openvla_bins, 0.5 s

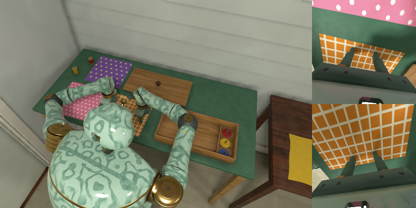R -79 79 1211, -3 60 80, 34 -75 57, 52. L -274 19 1250, -2 60 80, 34 -75 57, 54. Base. Camera 1035, 3 -60 -80

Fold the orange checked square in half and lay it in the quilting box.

128 129 128 128 128 129 85 128 128 128 128 128 128 81 128 128 128
